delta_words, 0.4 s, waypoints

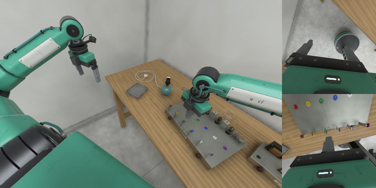R 222 442 320, 0 100 0, 41 0 -91, 0. L -253 322 470, 0 100 0, 86 0 -52, 110. Base. Camera 605, 0 69 73, 100 0 0

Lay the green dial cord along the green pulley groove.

R left 34 down 14 near 19 tipaway 0 open 16 L right 0 tipaway 0 B500500500
